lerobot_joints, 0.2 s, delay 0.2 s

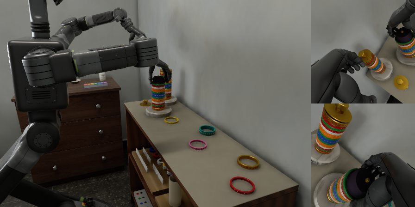R joints 99 2 -91 82 -120 79 -104, 528 113 188, 0 0 -100, 99 14 0, 72, tips 15 4 125, 22 92 125, 4 91 125, -13 86 122, -28 88 109. L joints 145 65 -124 96 113 -65 -3, 485 332 332, 0 0 -100, -86 51 0, 67, tips 15 -6 124, 21 -88 125, 4 -88 125, -13 -88 121, -27 -90 108. Torso joints 269. Base. Camera 119 -982 475, 32 89 -34, 94 -34 -1
{"right_j1.pos": 99.3, "right_j2.pos": 1.8, "right_j3.pos": -90.7, "right_j4.pos": 82.0, "right_j5.pos": -119.7, "right_j6.pos": 79.4, "right_j7.pos": -104.4, "right_grip.pos": 75, "right_thumb_x.pos": 14.8, "right_thumb_y.pos": 4.2, "right_thumb_z.pos": 124.6, "right_index_x.pos": 21.5, "right_index_y.pos": 92.2, "right_index_z.pos": 125.3, "right_middle_x.pos": 3.8, "right_middle_y.pos": 90.9, "right_middle_z.pos": 125.1, "right_ring_x.pos": -12.5, "right_ring_y.pos": 86.3, "right_ring_z.pos": 121.7, "right_little_x.pos": -27.6, "right_little_y.pos": 88.3, "right_little_z.pos": 109.0, "left_j1.pos": 145.1, "left_j2.pos": 65.2, "left_j3.pos": -124.0, "left_j4.pos": 96.5, "left_j5.pos": 113.4, "left_j6.pos": -64.8, "left_j7.pos": -3.4, "left_grip.pos": 70, "left_thumb_x.pos": 15.4, "left_thumb_y.pos": -6.0, "left_thumb_z.pos": 124.4, "left_index_x.pos": 21.3, "left_index_y.pos": -87.9, "left_index_z.pos": 125.3, "left_middle_x.pos": 4.0, "left_middle_y.pos": -87.9, "left_middle_z.pos": 125.4, "left_ring_x.pos": -12.9, "left_ring_y.pos": -87.9, "left_ring_z.pos": 121.2, "left_little_x.pos": -27.3, "left_little_y.pos": -89.7, "left_little_z.pos": 108.5, "t1.pos": 268.9, "forward.pos": 0.0, "left.pos": 0.0, "turn_left.pos": 0.0}

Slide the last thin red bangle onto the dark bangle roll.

{"right_j1.pos": 99.4, "right_j2.pos": 2.5, "right_j3.pos": -90.7, "right_j4.pos": 82.6, "right_j5.pos": -119.6, "right_j6.pos": 79.4, "right_j7.pos": -104.6, "right_grip.pos": 92, "right_thumb_x.pos": 14.8, "right_thumb_y.pos": -4.3, "right_thumb_z.pos": 124.5, "right_index_x.pos": 21.5, "right_index_y.pos": 98.8, "right_index_z.pos": 125.3, "right_middle_x.pos": 3.8, "right_middle_y.pos": 97.7, "right_middle_z.pos": 125.1, "right_ring_x.pos": -12.5, "right_ring_y.pos": 98.5, "right_ring_z.pos": 121.7, "right_little_x.pos": -27.5, "right_little_y.pos": 99.2, "right_little_z.pos": 105.1, "left_j1.pos": 145.1, "left_j2.pos": 65.2, "left_j3.pos": -124.0, "left_j4.pos": 96.5, "left_j5.pos": 113.4, "left_j6.pos": -64.8, "left_j7.pos": -3.4, "left_grip.pos": 70, "left_thumb_x.pos": 15.4, "left_thumb_y.pos": -6.2, "left_thumb_z.pos": 124.4, "left_index_x.pos": 21.6, "left_index_y.pos": -87.9, "left_index_z.pos": 125.3, "left_middle_x.pos": 4.0, "left_middle_y.pos": -88.0, "left_middle_z.pos": 125.4, "left_ring_x.pos": -12.9, "left_ring_y.pos": -88.1, "left_ring_z.pos": 121.2, "left_little_x.pos": -27.2, "left_little_y.pos": -89.7, "left_little_z.pos": 108.5, "t1.pos": 268.9, "forward.pos": 0.0, "left.pos": -0.1, "turn_left.pos": 0.0}
